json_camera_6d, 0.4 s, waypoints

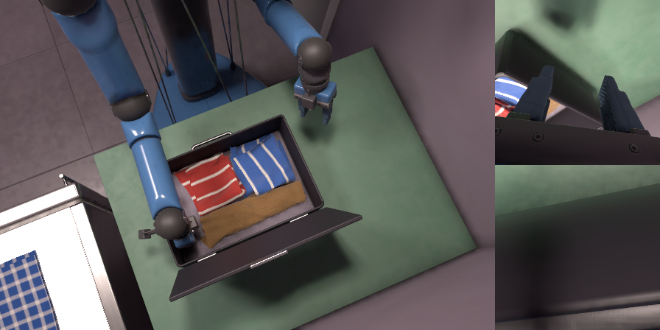R -173 185 1300, 3 21 98, -39 -90 21, 63. L 181 -134 1229, 13 52 84, 87 35 -35, 54. Base. Camera 1339, 0 -22 -97
{"right": {"position": [-0.173, 0.185, 1.300], "rotation": [-0.922, 0.383, -0.054, -0.385, -0.899, 0.209], "gripper": 0.063}, "left": {"position": [0.181, -0.134, 1.229], "rotation": [0.474, -0.782, 0.406, 0.871, 0.346, -0.350], "gripper": 0.054}, "base": [0.000, 0.000, 0.000]}

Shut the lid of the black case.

{"right": {"position": [-0.172, 0.173, 1.247], "rotation": [-0.922, 0.382, -0.053, -0.385, -0.899, 0.210], "gripper": 0.063}, "left": {"position": [0.181, -0.134, 1.229], "rotation": [0.474, -0.782, 0.406, 0.870, 0.346, -0.350], "gripper": 0.054}, "base": [0.000, 0.000, 0.000]}
